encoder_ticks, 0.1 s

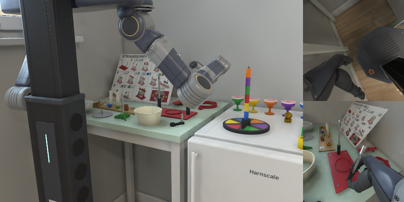R joints 87 46 -79 89 86 -82 -36, 404 -294 914, -21 33 -92, 80 60 3, 33, tips 15 23 124, 23 71 126, 6 71 125, -10 41 64, -22 40 58. L joints 4 -30 0 75 0 -50 1, 87 194 578, -67 -6 -74, -74 -6 67, 96, tips 15 12 123, 21 -106 124, 4 -106 125, -13 -107 122, -28 -104 102. Torso joints 635. Base. Camera -786 -679 1218, 88 43 -23, 43 -90 -3
3043,2567,1154,3064,3029,1118,1638,33,15,23,124,23,71,126,6,71,125,-10,41,64,-22,40,58,2096,1705,2047,2905,2049,1479,2056,96,15,12,123,21,-106,124,4,-106,125,-13,-107,122,-28,-104,102,635,0,0,2048

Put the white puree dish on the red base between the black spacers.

3026,2605,1173,3062,3061,1109,1656,33,14,23,124,23,71,126,6,71,125,-10,40,65,-22,41,58,2096,1706,2047,2901,2049,1480,2056,96,15,12,123,21,-106,124,4,-106,125,-13,-107,122,-28,-104,102,636,0,0,2048
